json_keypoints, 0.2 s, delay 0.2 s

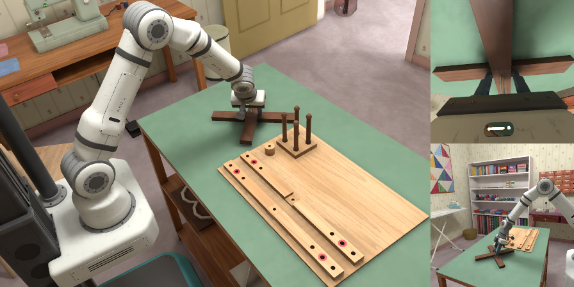R 639 155 33, 28 33 -90, -76 65 0, 47. Base. Camera 115 -828 873, 26 71 -65, 88 -45 -14
{"arm": {"points": [605.8, 115.0, 141.2, 665.1, 133.2, 33.2, 613.7, 176.7, 33.2]}, "base": [0.0, 0.0, 0.000]}

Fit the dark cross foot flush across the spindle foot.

{"arm": {"points": [607.2, 116.2, 145.5, 667.2, 133.6, 37.3, 614.1, 178.5, 37.5]}, "base": [0.1, 0.0, 0.000]}
